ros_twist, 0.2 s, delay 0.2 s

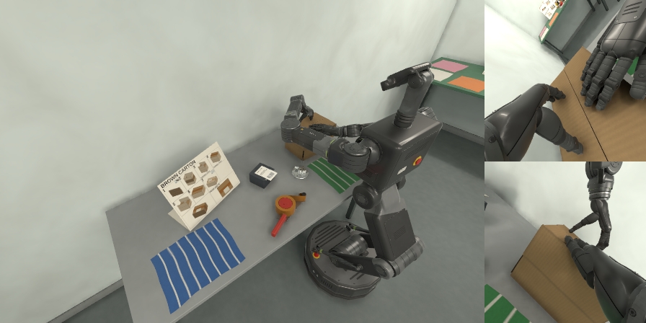R 430 -58 941, 40 14 -91, 87 25 42, 29, tips 56 104 74, 27 143 98, 5 152 103, -17 144 98, -40 123 85. L 575 -50 1007, 22 -1 -98, -1 100 -1, 96, tips 15 12 123, 20 -100 126, 4 -107 125, -12 -107 121, -28 -104 102. Base. Camera -389 914 1876, 67 -33 -67, -50 -86 -8

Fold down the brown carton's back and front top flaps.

right_twist: {linear: {x: 0.049, y: -0.004, z: 0.003}, angular: {x: 0.02, y: -0.03, z: 0.04}}
right_gripper: {position: 0.027}
right_thumb: {thumb_x: 0.000, thumb_y: 0.000, thumb_z: 0.000}
right_index: {index_x: 0.000, index_y: 0.012, index_z: -0.010}
right_middle: {middle_x: 0.000, middle_y: 0.000, middle_z: 0.000}
right_ring: {ring_x: 0.000, ring_y: 0.000, ring_z: 0.000}
right_little: {little_x: 0.000, little_y: 0.000, little_z: 0.000}
left_twist: {linear: {x: 0.000, y: 0.000, z: 0.000}, angular: {x: 0.00, y: 0.00, z: 0.00}}
left_gripper: {position: 0.086}
left_thumb: {thumb_x: 0.000, thumb_y: 0.000, thumb_z: 0.000}
left_index: {index_x: 0.000, index_y: 0.000, index_z: 0.000}
left_middle: {middle_x: 0.000, middle_y: 0.000, middle_z: 0.000}
left_ring: {ring_x: 0.000, ring_y: 0.000, ring_z: 0.000}
left_little: {little_x: 0.000, little_y: 0.000, little_z: 0.000}
cmd_vel: {linear: {x: 0.000, y: 0.000}, angular: {z: 0.00}}
